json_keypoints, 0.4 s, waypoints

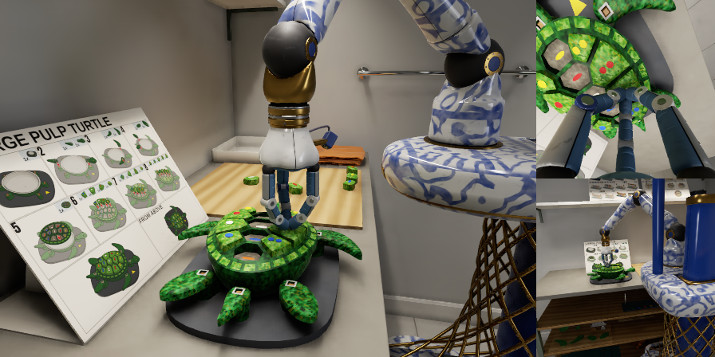R 392 369 920, 0 -1 -100, -38 92 -1, 0, tips 0 -8 147, 7 4 147, -6 3 147. Base. Camera 301 887 1149, 22 -93 -29, -97 -23 -1
{"arm": {"points": [391.9, 370.4, 1040.1, 396.2, 360.3, 920.2, 388.5, 378.7, 920.0], "thumb": [0.0, -7.9, 146.7], "index": [6.7, 3.7, 147.0], "middle": [-6.0, 3.4, 146.9]}, "base": [0.0, 0.0, 0.000]}

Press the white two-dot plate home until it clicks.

{"arm": {"points": [392.2, 370.3, 1035.1, 403.1, 342.0, 915.3, 380.6, 396.0, 914.8], "thumb": [0.0, 19.6, 127.5], "index": [-26.5, -15.3, 116.1], "middle": [27.6, -15.9, 115.9]}, "base": [-0.1, 0.1, 0.000]}
